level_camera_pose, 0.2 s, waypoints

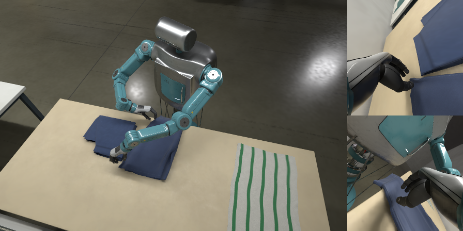R -141 1068 790, 42 90 -14, 91 -42 5, 26, tips 15 26 125, 21 67 125, 4 67 125. L -303 1063 481, 3 99 -12, 99 -1 16, 26, tips 15 -26 125, 21 -67 125, 4 -67 125. Base. Camera 1951, 0 80 60, 100 -1 0
R465767448542590486591458505026t500500500i500500500m500500500 L424766370503599488599499516026t500500500i500500500m500500500 B500500500

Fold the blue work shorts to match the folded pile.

R464760448542590486591458505026i500501501m500501500 L423759370503599488599499516026t500501500i500500501
